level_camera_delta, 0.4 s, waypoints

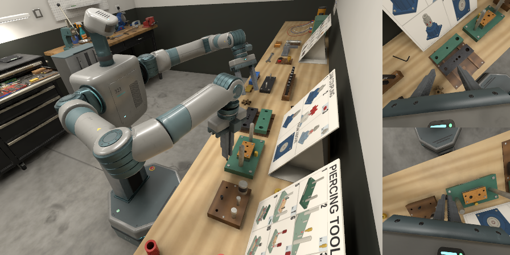R 79 529 545, 0 100 0, 81 0 59, 8. L 249 500 953, 22 89 -40, -87 -1 -48, 71. Base. Camera 629, -6 59 80, 100 10 0

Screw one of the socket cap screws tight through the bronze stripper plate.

R538493563500442500492 L500500500 B500500500
